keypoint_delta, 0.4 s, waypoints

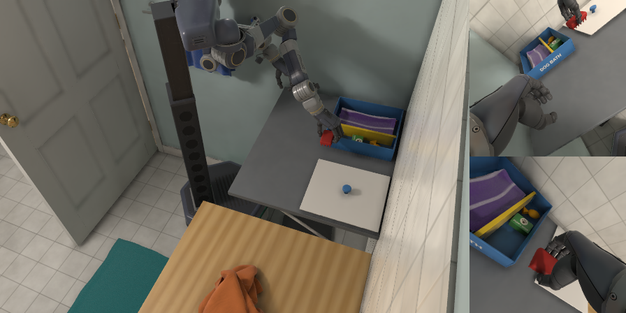R 300 1162 1166, -2 100 -7, 94 0 -35, 44, tips 15 17 124, 21 75 126, 4 75 125, -12 75 122, -27 82 109. L 153 1152 1492, 3 100 -9, -87 7 48, 26, tips 15 -26 124, 21 -68 125, 4 -68 125, -13 -68 122, -27 -70 109. Base. Camera 1275, -5 73 68, 100 7 0

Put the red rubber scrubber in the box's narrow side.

R560504569517500494489499503t500514498i501492499m500496499r500498500l500498500 L500500500504500498496500502t501500500i500500501m500500500r500500500 B500500500
